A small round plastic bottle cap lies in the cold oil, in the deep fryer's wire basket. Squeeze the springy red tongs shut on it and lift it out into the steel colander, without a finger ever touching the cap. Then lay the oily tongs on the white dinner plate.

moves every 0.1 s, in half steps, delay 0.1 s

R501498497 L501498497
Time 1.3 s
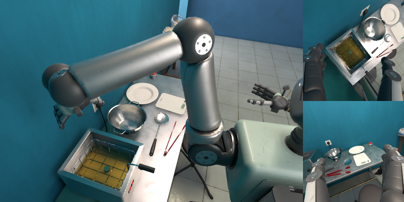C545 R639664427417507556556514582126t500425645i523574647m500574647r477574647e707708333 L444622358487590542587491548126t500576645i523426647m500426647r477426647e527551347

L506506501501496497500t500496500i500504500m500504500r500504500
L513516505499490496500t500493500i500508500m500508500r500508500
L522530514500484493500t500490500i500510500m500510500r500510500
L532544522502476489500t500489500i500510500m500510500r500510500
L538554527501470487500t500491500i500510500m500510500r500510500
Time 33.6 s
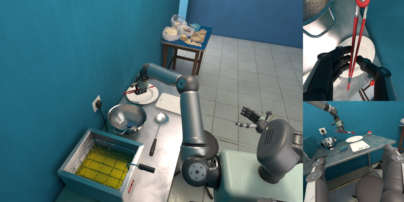C545 R639709427417507556556514581126t500425645i523574647m500574647r477574647e707753333 L485719498476592531447461575008t500513643i523489646m500488645r477486645e542638409

L505574571510504483500e430606539
L504572565510504486500e428616530
L504568558508504490500e422618517
L502552542507504493500e425604500
L499530527505502494500e441580495
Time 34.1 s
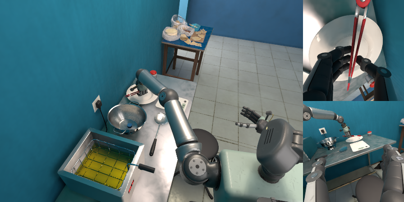C545 R639709427417507556556514581126t500425645i523574647m500574647r477574647e707753333 L486738516488592538445462574008t500513643i523489646m500488645r477486645e523666415

L500512510e467546494
Le487520499
hold
hold
hold
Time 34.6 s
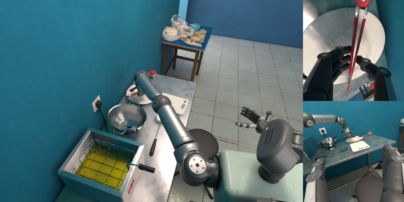C545 R639709427417507556556514582126t500425645i523574647m500574647r477574647e707753333 L486740518489591539445462574008t500513643i523489646m500488645r477486645e519671414

hold
hold
L504494492
hold
hold
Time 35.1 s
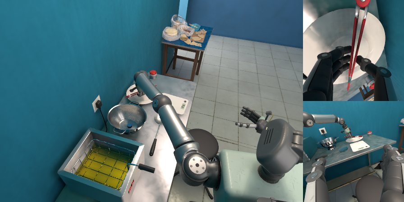C545 R639709427417507556556514582126t500425645i523574647m500574647r477574647e707753333 L486739518489591539445462574008t500513643i523489646m500488645r477486645e520670414

hold
hold
L502500496
L505504497
L505506497
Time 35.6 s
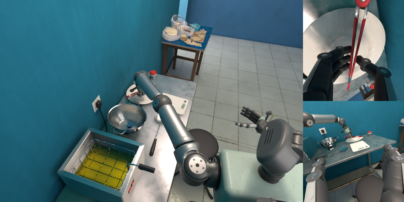C545 R639709427417507556556514582126t500425645i523574647m500574647r477574647e707753333 L486740518489591539445462574008t500513643i523489646m500488645r477486645e520671414

L505506497
L502506496
L503506498
L503506498
L504508495
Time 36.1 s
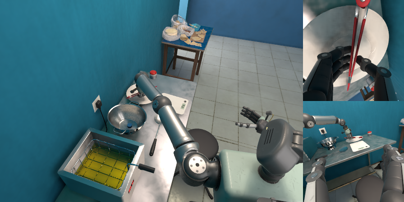C545 R639709427417507556556514582126t500425645i523574647m500574647r477574647e707753333 L487743518489591539445462574008t500513643i523489646m500488645r477486645e520673414

L503508493
L503508493
L502504496
L502496496t500490497i500508497
hold
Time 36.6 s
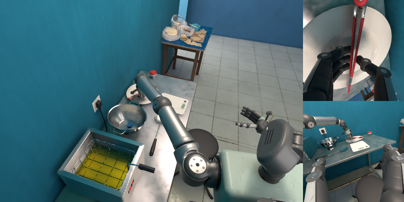C545 R639709427417507556556514582126t500425645i523574647m500574647r477574647e707753333 L487745518489591539445462574008t500513643i523489646m500488645r477487645e520674414

hold
hold
hold
hold
Lt500491497m500505499
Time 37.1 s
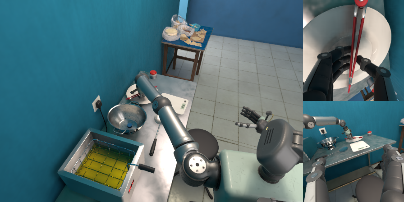C545 R639709427417507556556514582126t500425645i523574647m500574647r477574647e707753333 L487745518489591539445462574008t500513644i523489646m500488645r477487645e520674414

Lt500497499i500503499m500502500r500502500
Lt500501500i500499500m500499500r500499500
hold
Li500499500r500499500
Lt500500499m500499500r500499500
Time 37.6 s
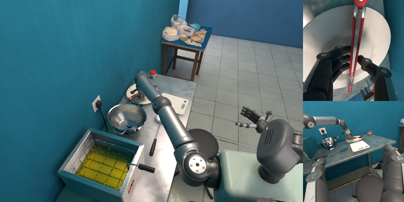C545 R639709427417507556556514582126t500425645i523574647m500574647r477574647e707753333 L487744518489591539445462574014t500517644i523486647m500486646r477485646e520674414

Lt500500499i500498499m500498499r500497499
Lt500505500i500492500m500493500r500493500
Lt500509500i500486500m500488500r500487501
Lt500513500i500483499m500483500r500482501
Lt500513499i500485499m500484500r500483500
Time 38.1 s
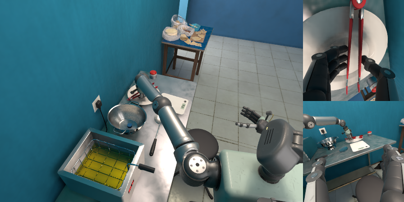C545 R639709427417507556556514582126t500425645i523574647m500574647r477574647e707753333 L487745518489591539445462574038t500528645i523474646m500473646r477472646e520674414

Lt500510499i500494500m500488500r500488500
Lt500502500i500500501m500499500r500500501
L501494494t500498501i500503501m500504501r500506501
Lm500506500r500507500
L504494495m500504500
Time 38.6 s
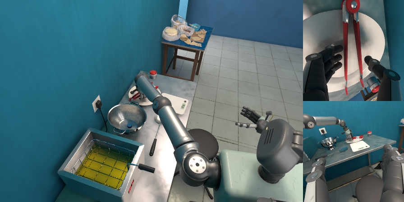C545 R639709427417507556556514582126t500425645i523574647m500574647r477574647e707753333 L487744518489591539445462574049t500534645i523469647m500467647r477468647e520674414

L504494495m500502500
L502492496t500499500
Lt500501500i500499500m500499500r500499500
Lt500503500i500497500m500497500r500497500
hold
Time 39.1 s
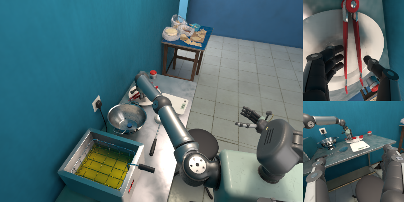C545 R639709427417507556556514582126t500425645i523574647m500574647r477574647e707753333 L487744518489591539445462574048t500533645i523469647m500468647r477468646e520673414

hold
hold
hold
L502494496t500501500i500499500m500499500r500499500
L502478496t500505500i500495500m500495500r500495500
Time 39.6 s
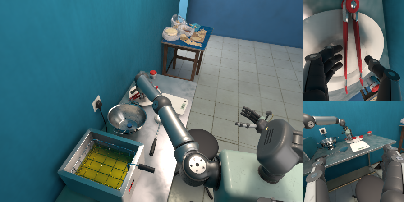C545 R639709427417507556556514582126t500425645i523574647m500574647r477574647e707753333 L487743518489591539445462574051t500535645i523467647m500466646r477466646e520673414

L503460493t500508500i500492500m500492500r500492500
L505432489503500501500t500511500i500489500m500490500r500489500
L508410483t500512500i500488500m500489500r500489500
L515408468504500502500t500512500i500488500m500488500r500488500
L517416454505500504500t500511500i500490500m500489500r500490500
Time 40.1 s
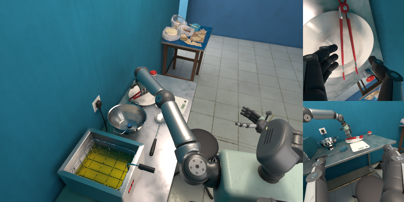C545 R638709427417507556556514582126t500425645i523574647m500574647r477574647e707753333 L488726515489590541445460573078t500548645i523452647m500453647r477453647e527657414

L515432455507500503500r500493500
L511456466
L502480479
L499494491
L501498497500500500500
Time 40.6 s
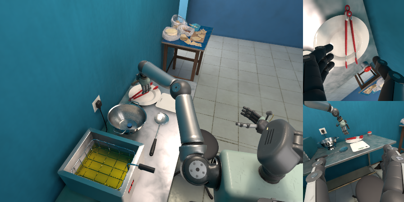C545 R639709427417507556556514582126t500425645i523574647m500574647r477574647e707753333 L490716508488589544446457572091t500555645i523446647m500446647r477446647e539645412

hold
L501498497
hold
hold
hold
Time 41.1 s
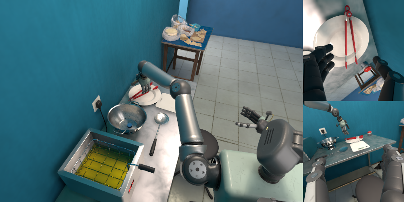C545 R639709427417507556556514582126t500425645i523574647m500574647r477574647e707753333 L490716508488589544446457572092t500555645i523446647m500446647r477446647e539645412

hold
hold
hold
hold
hold
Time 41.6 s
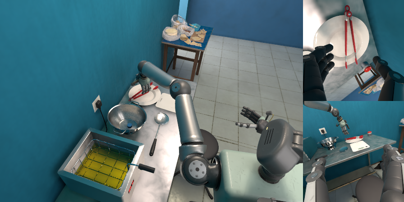C545 R639709427417507556556514582126t500425645i523574647m500574647r477574647e707753333 L490716508488589544446457572092t500555645i523446647m500446647r477446647e539645412

hold
hold
hold
hold
hold
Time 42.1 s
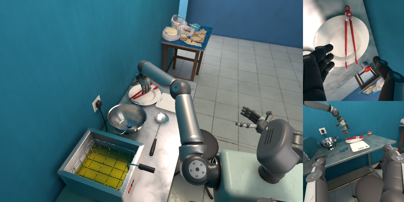C545 R639709427417507556556514582126t500425645i523574647m500574647r477574647e707753333 L490716508488589544446457572092t500555645i523446647m500446647r477446647e539645412

done
